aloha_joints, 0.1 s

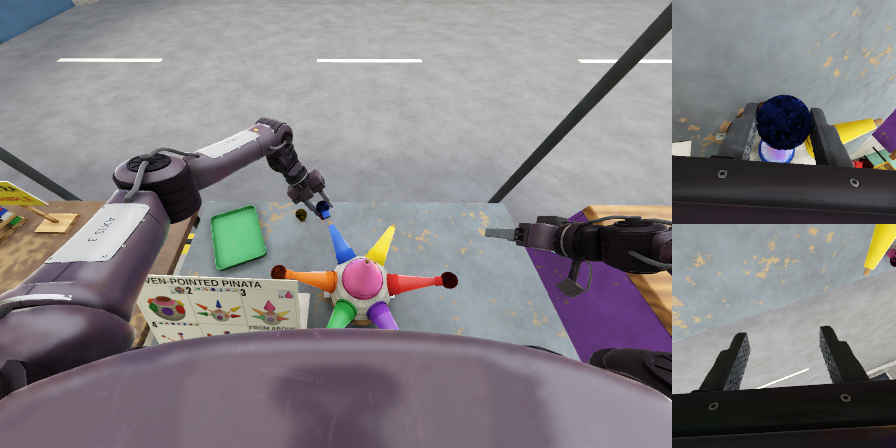R joints 43 119 -71 128 -22 9 -67, 393 -406 1086, 55 26 -80, 0 95 31, 62. L joints 76 13 -96 42 -69 31 131, 568 40 961, -21 -51 -83, 23 -85 46, 44. Torso joints 862. Base. Head 0 57. Camera 125 -3 1559, 54 0 -84, 0 -100 0
[1.334, 0.231, -1.679, 0.741, -1.208, 0.544, 2.288, 0.40, 0.758, 2.076, -1.243, 2.235, -0.382, 0.154, -1.178, 0.57, 0.862, 0.000, 0.000, 0.000, -0.002, 1.002]

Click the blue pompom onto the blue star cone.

[1.333, 0.241, -1.675, 0.753, -1.209, 0.540, 2.288, 0.35, 0.758, 2.077, -1.243, 2.236, -0.382, 0.154, -1.177, 0.57, 0.862, 0.000, 0.000, 0.000, -0.001, 1.001]
